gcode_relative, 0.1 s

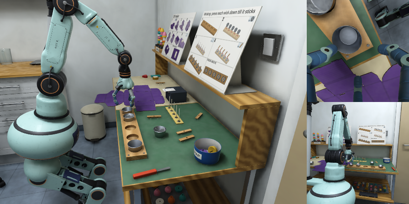R 320 17 71, -3 4 -100, -49 87 5, 84, tips 0 -50 146, 43 24 147, -43 25 146. Base. Camera 249 -1064 503, 19 91 -38, 98 -21 -1

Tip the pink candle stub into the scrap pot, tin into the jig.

G91 G1 X-1.2 Y26.6 Z-0.1 A0.7 B0.1 C0.1 S87.5
M100 (thumb) 0.0 0.7 1.1
